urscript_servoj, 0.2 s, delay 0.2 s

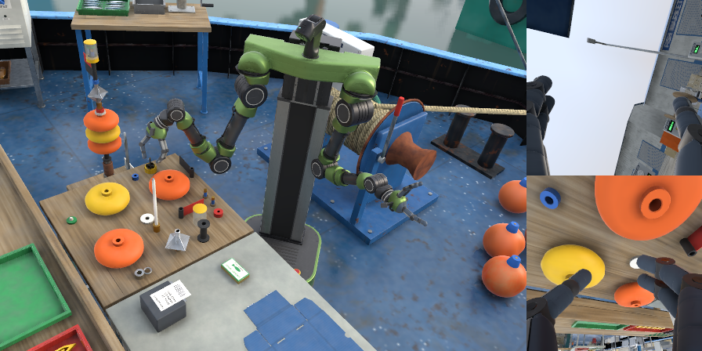R joints 59 14 139 -7 -107 -139, 335 -572 977, 42 -4 -90, 9 100 0, 50, tips 0 -34 146, 12 33 147, -12 33 147. L joints 44 -20 141 1 -35 -1, 403 523 1099, 59 55 59, 43 40 -81, 126, tips 0 75 145, 12 -74 147, -12 -74 147. Torso joints 507. Base. Camera 1769 127 2178, -77 -11 -63, -22 97 10
servoj([1.0241, 0.2408, 2.4228, -0.1216, -1.8623, -2.4307]) # right
rq_move(155) # right
set_thumb([0.000, -0.034, 0.146]) # right
set_index([0.012, 0.033, 0.147]) # right
set_middle([-0.012, 0.033, 0.147]) # right
servoj([0.7607, -0.3545, 2.4603, 0.0148, -0.6079, -0.0136]) # left
rq_move(0) # left
set_thumb([0.000, 0.075, 0.145]) # left
set_index([0.012, -0.074, 0.147]) # left
set_middle([-0.012, -0.074, 0.147]) # left
set_torso([0.507])
set_base([0.000, 0.000, 0.0000])

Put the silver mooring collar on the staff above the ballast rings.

servoj([1.0279, 0.2405, 2.4244, -0.1182, -1.8626, -2.4315]) # right
rq_move(154) # right
servoj([0.7626, -0.3566, 2.4627, 0.0184, -0.6072, -0.0149]) # left
set_base([0.083, 0.091, 0.0927])
